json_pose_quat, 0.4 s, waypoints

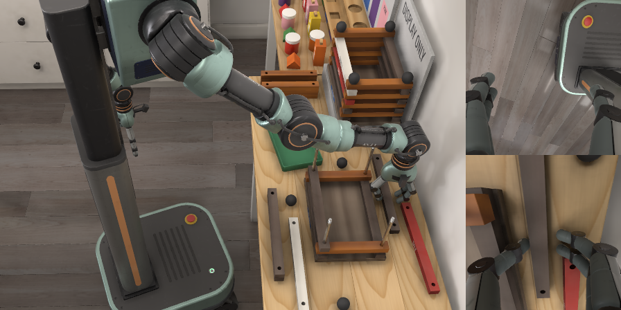R 586 -365 818, 0 0 -100, 94 -34 0, 35, tips 0 -27 145, 12 26 146, -12 26 146. L 0 300 597, 0 0 -100, 0 -100 0, 126, tips 0 75 145, 12 -74 147, -12 -74 147. Base. Camera -138 -1020 2044, 24 59 -77, 93 -36 1
{"right": {"position": [0.586, -0.365, 0.818], "rotation": [0.000, -0.819, -0.573, 0.001], "gripper": 0.035, "thumb": [0.000, -0.027, 0.145], "index": [0.012, 0.026, 0.146], "middle": [-0.012, 0.026, 0.146]}, "left": {"position": [0.000, 0.300, 0.597], "rotation": [0.001, -1.000, 0.000, 0.001], "gripper": 0.126, "thumb": [0.000, 0.075, 0.145], "index": [0.012, -0.074, 0.147], "middle": [-0.012, -0.074, 0.147]}, "base": [0.000, 0.000, 0.000]}

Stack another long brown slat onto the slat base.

{"right": {"position": [0.586, -0.365, 0.819], "rotation": [0.000, -0.817, -0.577, 0.000], "gripper": 0.024, "thumb": [0.000, -0.021, 0.145], "index": [0.012, 0.020, 0.146], "middle": [-0.012, 0.019, 0.146]}, "left": {"position": [0.000, 0.301, 0.597], "rotation": [0.001, -1.000, 0.000, 0.000]}}
